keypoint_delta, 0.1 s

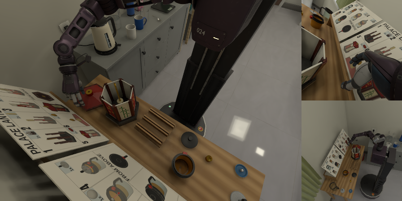R -295 521 344, 2 99 -12, 18 -12 -98, 56, tips 13 5 105, 20 73 106, 6 73 105, -8 34 56, -18 33 50. Base. Camera 732, 1 84 54, 100 -1 0

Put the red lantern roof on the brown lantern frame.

R485531543509498500480501506t500500500i501500500m500500500l500500500 B500500500
